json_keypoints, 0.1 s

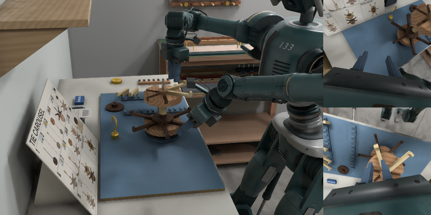R 399 -203 228, 1 1 -100, -34 94 0, 23. L 446 113 196, 43 -47 -78, -74 -67 -1, 52. Base. Camera 759 1068 756, -22 -87 -44, -97 24 1
{"right": {"points": [397.2, -203.3, 348.2, 406.0, -222.6, 228.1, 391.2, -182.4, 228.2]}, "left": {"points": [394.9, 168.8, 288.7, 419.2, 88.6, 195.4, 473.0, 137.1, 195.8]}, "base": [0.0, 0.0, 0.000]}

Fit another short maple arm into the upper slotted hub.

{"right": {"points": [399.1, -229.6, 351.4, 404.3, -249.8, 231.3, 396.3, -207.7, 231.5]}, "left": {"points": [394.9, 168.6, 288.8, 419.1, 88.6, 195.4, 472.9, 137.1, 195.9]}, "base": [0.1, 0.0, 0.000]}
